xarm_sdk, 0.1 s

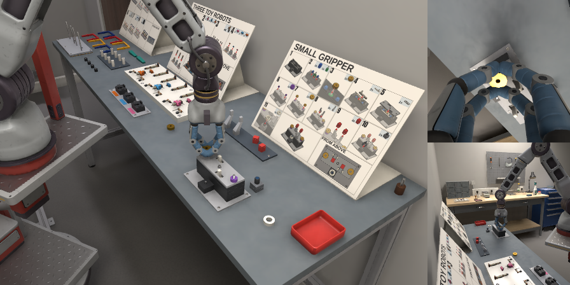R 698 215 80, -1 1 -100, 90 44 0, 0, tips 19 -4 146, 18 7 145, -18 3 145, -18 -3 145. Camera 1030 -471 619, -34 75 -56, 91 41 0
arm.set_servo_cartesian([698.2, 214.8, 80.5, -179.8, -0.4, 116.3])
arm.set_gripper_position(0)
arm.move_thumb(18.6, -4.3, 146.4)
arm.move_index(18.4, 7.2, 145.4)
arm.move_middle(-18.4, 3.1, 144.5)
arm.move_ring(-18.4, -3.4, 145.3)

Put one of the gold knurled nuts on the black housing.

arm.set_servo_cartesian([698.8, 215.9, 80.4, -179.9, 0.0, 88.3])
arm.move_thumb(18.0, 4.4, 142.3)
arm.move_index(18.4, -3.0, 140.9)
arm.move_middle(-18.4, -6.0, 140.8)
arm.move_ring(-18.4, 6.4, 140.5)
